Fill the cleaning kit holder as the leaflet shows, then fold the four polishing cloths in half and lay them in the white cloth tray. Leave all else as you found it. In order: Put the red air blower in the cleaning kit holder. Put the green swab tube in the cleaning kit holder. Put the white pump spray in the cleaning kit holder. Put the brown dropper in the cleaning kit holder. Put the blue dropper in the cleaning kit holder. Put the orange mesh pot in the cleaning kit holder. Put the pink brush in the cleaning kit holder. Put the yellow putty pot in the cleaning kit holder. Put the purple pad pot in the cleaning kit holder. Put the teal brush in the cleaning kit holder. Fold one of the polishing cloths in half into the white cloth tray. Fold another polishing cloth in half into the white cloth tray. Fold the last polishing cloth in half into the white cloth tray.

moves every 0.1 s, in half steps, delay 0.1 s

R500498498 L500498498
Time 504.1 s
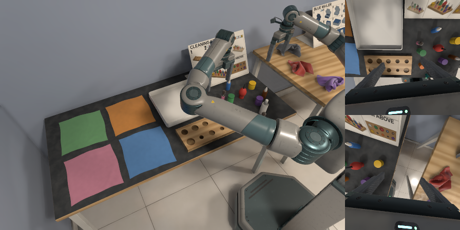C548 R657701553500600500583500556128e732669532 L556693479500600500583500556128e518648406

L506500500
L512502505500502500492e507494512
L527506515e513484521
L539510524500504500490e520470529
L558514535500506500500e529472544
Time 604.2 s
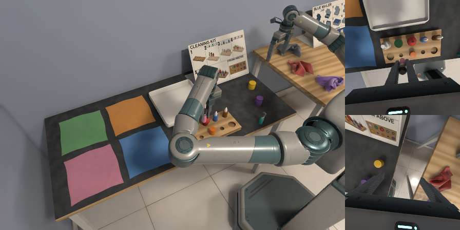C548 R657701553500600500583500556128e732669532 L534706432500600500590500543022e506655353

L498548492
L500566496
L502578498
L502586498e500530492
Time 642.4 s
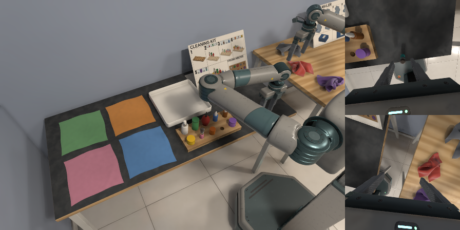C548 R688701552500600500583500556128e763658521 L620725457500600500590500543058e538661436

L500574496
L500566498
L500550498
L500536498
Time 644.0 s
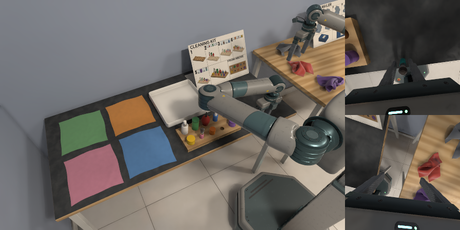C548 R688701552500600500583500556128e763658521 L620742457500600500590500543038e538673435

L500498498500500500495
hold
L500498498500500500495
hold
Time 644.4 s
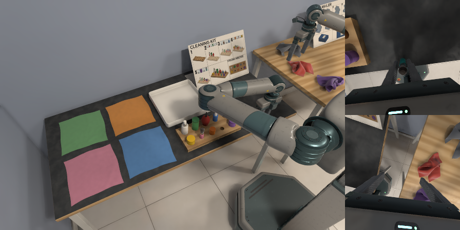C548 R688701552500600500583500556128e763658521 L620742457500600500590500543028e538673435

L500500496500500500495
hold
L498500496502500500495
hold
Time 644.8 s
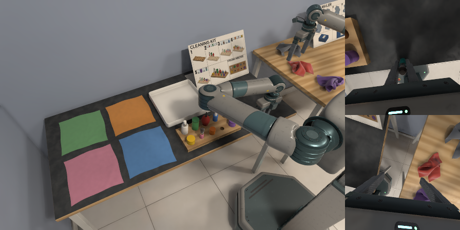C548 R688701552500600500583500556128e763658521 L620742457500600500590500543023e538673435

L498500498500500500495
hold
hold
hold
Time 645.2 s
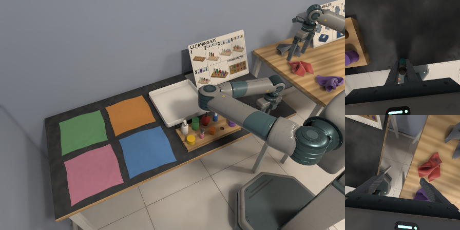C548 R688701552500600500583500556128e763658521 L620742457500600499591500543022e538673435

L500488498
L500472498
L500446498
L500424498
L500410498
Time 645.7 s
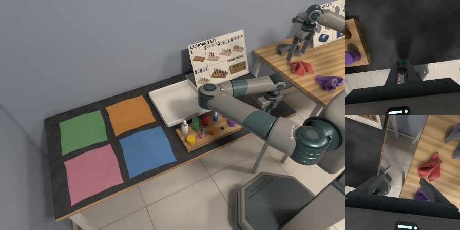C548 R688701552500600500583500556128e763658521 L620739457500600500590500543022e538671436

L500408496e498430502
L494422494
L484440493
L467464490
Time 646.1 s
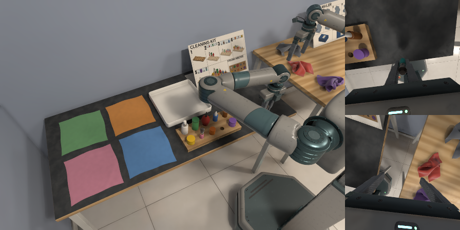C548 R688701552500600500583500556128e763658521 L620725457500600500591500543022e538661436

L451480487
L431492482
L417496477
L402498473
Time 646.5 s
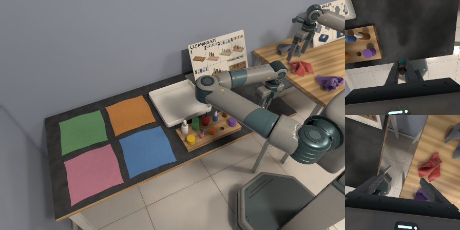C548 R688701552500600500583500556128e763658521 L613721456500600500591500542022e533658430

L390498470
L382498469
L376500469
L376500469e437502371
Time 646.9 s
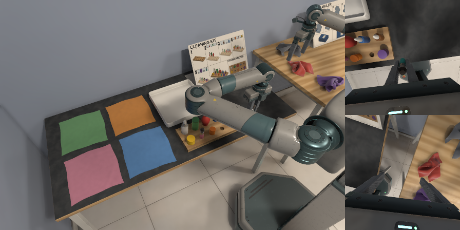C548 R688701551500600500583500556128e763658521 L597721452501600500591500542022e521659414

L378498469
L386498470
L396498472
L408498475
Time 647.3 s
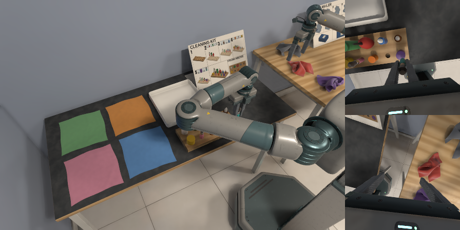C548 R688701551500600500583500556128e763658521 L576721447501600500591500542022e510660390

L425502480
L443512485
L461528490
L478548493
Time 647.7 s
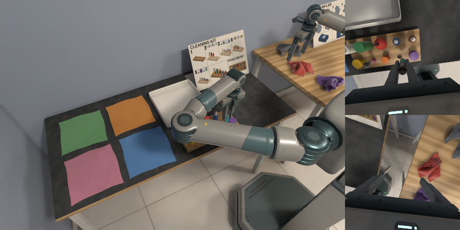C548 R688701551500600500583500556128e763658521 L565721444500600500591500542022e508661382

L490564495e499532490
L498566496
L500556496
L500536498
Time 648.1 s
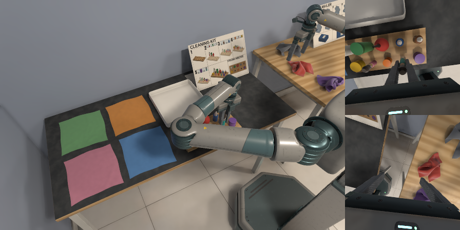C548 R688701551500600500583500556128e763658521 L562730444500600499591500543022e508665379

hold
hold
hold
hold
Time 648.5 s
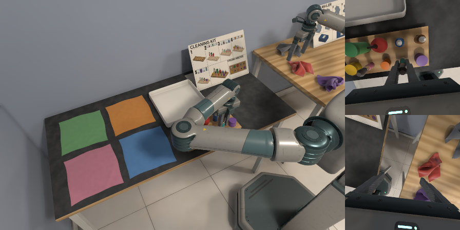C548 R688701551500600500583500556128e763658521 L562735444500600500590500543022e508668379

L502498498
L502500498
L502502498
L502504498
L502508498
L502510498
L502514498
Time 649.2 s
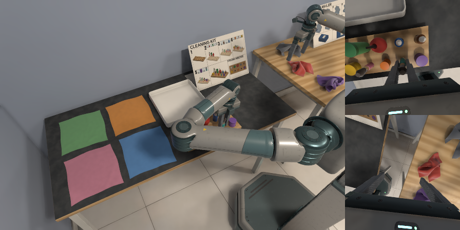C548 R688701551500600500583500556128e763658521 L562736444500600499591500543022e508668379

L500514498
L500516498
L500514498
L500512498
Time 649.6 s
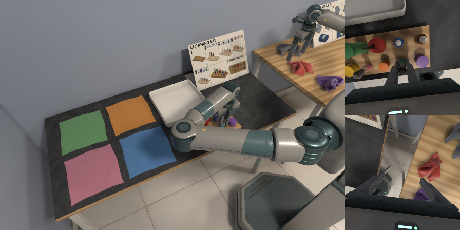C548 R688701551500600500583500556128e763658521 L562738444500600500591500543022e508669379

L500508498
hold
hold
hold
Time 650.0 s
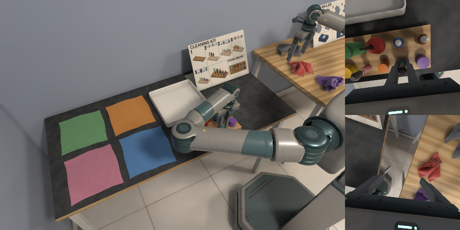C548 R688701551500600500583500556128e763658521 L562739444500600500591500543022e508671379

L500500498502500500517
hold
hold
L500498498500500500500
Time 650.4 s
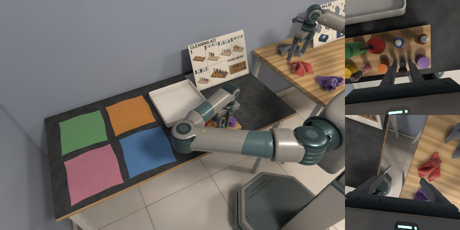C548 R688701551500600500583500556128e763658521 L562740444500600500590500543039e508671378

hold
hold
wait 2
R498498496500500500496 L502488496
R498498494500502500493 L502474496
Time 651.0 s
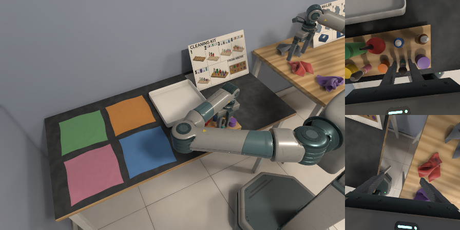C548 R688701551500600500583500556128e763658521 L562740444500600500590500543039e508670378

R495498490500504500500 L500448498
R493498486500508500496 L500424498
R489500483500510500500 L500404498
R485500479500512500496e492504504 L500390498e500436506
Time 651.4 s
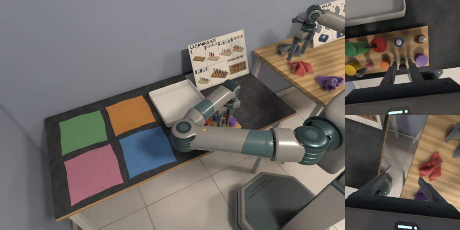C548 R687701551500600500584500555117e763658521 L562733444500600500591500543039e508667378

R480500473500516500500e488498507 L500390498e502434508
R478500469500518500496 L502396498
R476500465500520500500 L502416498
R474500461500522500497 L502438498
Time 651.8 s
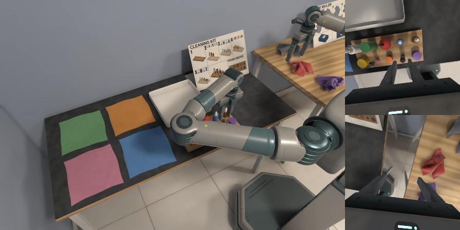C548 R684701547500600500588500548109e762658522 L562717444500600500590500543039e508657379

R470500458500526500500 L500464498500498500500
R465500454498528500496 L500482498500496500500
R463500450498530500500 L500494498500494500500
R461502446498532500496 L502498498500490500503
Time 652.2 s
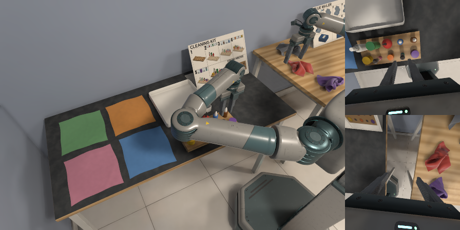C548 R679702540500600500594500534102e758658524 L562709444500600500590500544039e508653379

R461502444500536500500 L504498500500486500500
R459502442500536502497 L504498500500482500500
R456502438498538502500 L504496502500480500500
R454502436498538502496 L504496502500476498500
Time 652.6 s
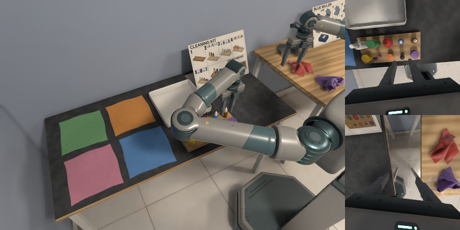C548 R673702533500600500598500518095e755658525 L563709444500600500587500549042e508653380

R450502435498540500500 L506496504500472498500
R450502435498542500496e449488517 L506498504500468498500
R448502433498542500500e447490517 L508498504500466500500e503494512
R450502431498544500496 L508498504500464500500e503492510
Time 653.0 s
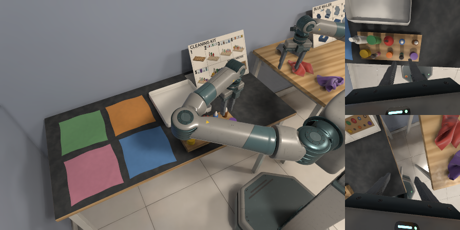C548 R666703523500600499600500496087e748657528 L563708445501600500579499561042e508653381

R450502429498544502500 L510494503500462500500e503486510
R450504429498544502497 L510496503500458498503
R450504431498544500500 L510496503500456498500
R448502431498544500496 L510496505500454498500
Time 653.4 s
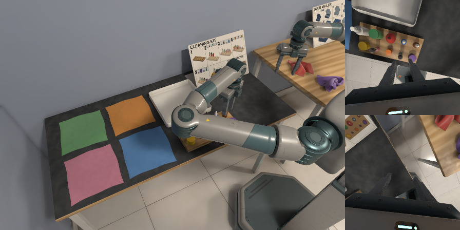C548 R657704511499600499595501469080e737655531 L565708446501600500562499578045e509651382

R448502431498542500500 L510496505500454498500
R450502433498542502496 L510496505500454500500
R452502433498542502500 L510496505500452500500
R452504435498542502497 L510496505500452500500
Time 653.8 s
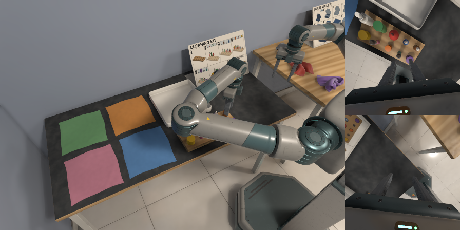C548 R648704501499600498585500448072e725654533 L566708447502600500541499591045e509650384

R454504436498540500500e426486504 L510496505500452498500
R454502438500538500496 L510496505500454498503
R457502440500536500500 L510496505500454498500
R459502442500536500496 L510496505500456498500
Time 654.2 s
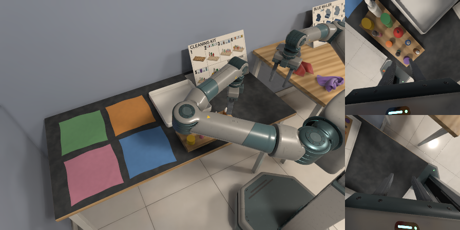C548 R642705493498600498574500432065e716652534 L568707448502600500519499598049e510650385

R461502446498534502500 L510496505500458500500e502490508
R465502450498532502496 L510496505500460500500e505486510
R467502454498528502500 L510496505500462500500
R470502458498526500497 L508496506500464498500
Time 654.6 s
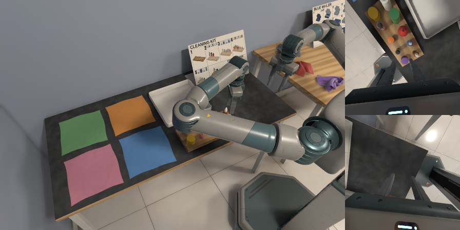C548 R634706483497600499558500418057e703650533 L569707449503600501492500600048e510648387

R472502462500524500500 L508496506500468498500
R474500465500522500496 L506496504500470498500
R478500469500520500500 L506496504500474500500
R482500473500516502500 L506496502500476500500
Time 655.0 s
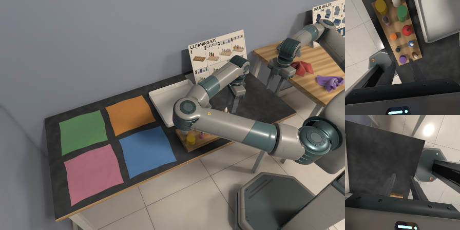C548 R630706478498600499548500412050e697649532 L570707450503600501477500597048e510647387

R487500477500514502500 L506498502500480500500
R489500481500512502500 L506498502500484500500
R491498486 L506498500500490500500
R495498490498506500500 L504498500500494500500
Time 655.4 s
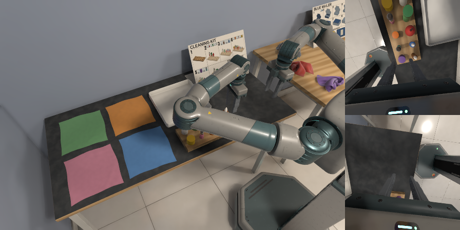C548 R627706474497600499539500408050e691648531 L571707450503600501464500593048e511647388

L504498500500496500500
hold
R502498498500500500500
hold
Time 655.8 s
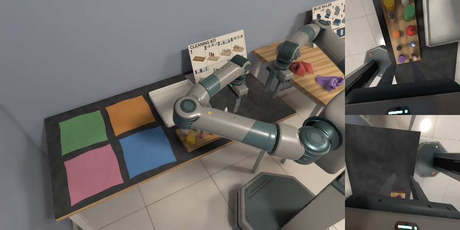C548 R627706473497600498538500407050e691648531 L571707450503600501462500593048e511646388

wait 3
R504500500 L504498500
hold
hold
B501502500
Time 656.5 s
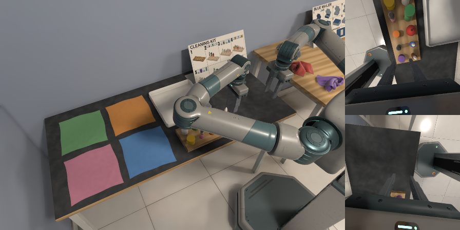C548 R627706473497600498538500407050e691648531 L571707451503600501462500593048e511646389

B502507500
B504514501
B507521501
B510529501
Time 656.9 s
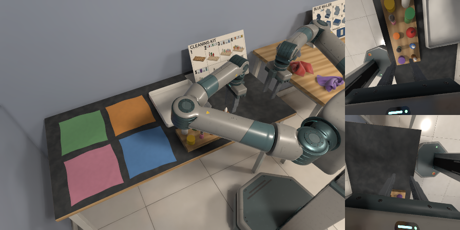C548 R623706472497600498538500407050e688648530 L568706449503600501462500592048e508646388

B512536502
B514543502
B516549502
R500498498 L500498496 B517554502
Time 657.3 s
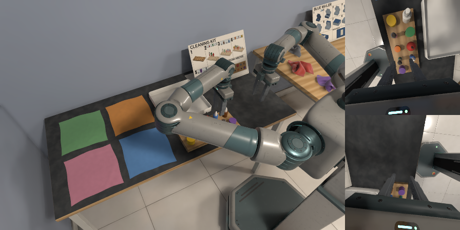C548 R606706467497600498538500408050e672648526 L551706444503600501461500592048e493646383

B519558503
B520562504
B521566504
B522568503
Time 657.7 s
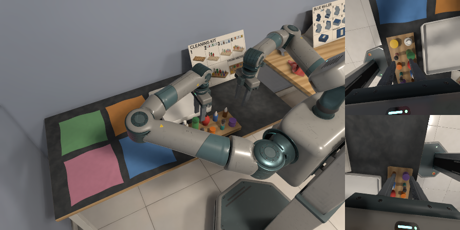C548 R580706459497600498539500408050e647648519 L525706436503600501461500592048e469646374

B523570503
B523571503
B522570503
B522569503
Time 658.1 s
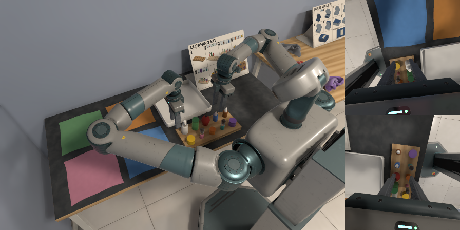C548 R550706450497600498540500408050e616648510 L494707426503600501460500592048e439646363

B522567504
B521565504
B520561503
B519557502
